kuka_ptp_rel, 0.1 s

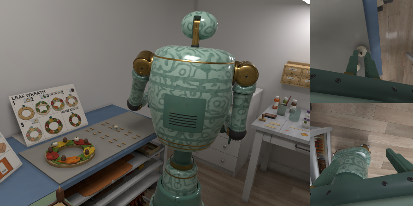R joints 5 4 -12 95 44 -118 52, 362 -196 789, 0 0 -100, 0 -100 0, 110. L joints 23 18 -17 86 66 -124 102, 449 267 850, 0 0 -100, 68 -73 0, 16. Torso joints 427. Base. Camera -1131 -106 1530, 92 22 -33, 25 -97 6

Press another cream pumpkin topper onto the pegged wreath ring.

L: PTP_REL {A1 -0.08, A2 0.04, A3 -0.11, A4 -0.44, A5 -0.47, A6 0.83, A7 -0.57}
